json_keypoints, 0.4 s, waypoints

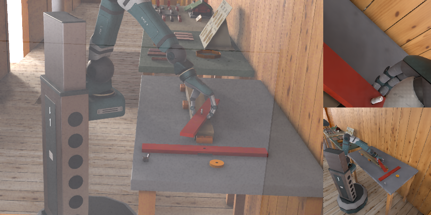R 275 -449 876, -10 -12 -99, 58 -81 4, 43, tips 15 18 124, 21 74 126, 4 78 125. Base. Camera -757 -1937 1509, 47 82 -32, 87 -49 5
{"arm": {"points": [286.9, -434.3, 994.2, 257.1, -423.1, 874.3, 293.5, -474.2, 876.9], "thumb": [14.9, 18.2, 124.3], "index": [21.3, 74.4, 125.7], "middle": [4.2, 77.6, 124.7]}, "base": [0.0, 0.0, 0.000]}

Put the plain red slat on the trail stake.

{"arm": {"points": [286.7, -434.2, 991.1, 257.1, -423.1, 871.2, 293.3, -474.0, 873.8], "thumb": [14.7, 16.7, 124.3], "index": [21.2, 75.0, 125.7], "middle": [4.2, 78.2, 124.8]}}
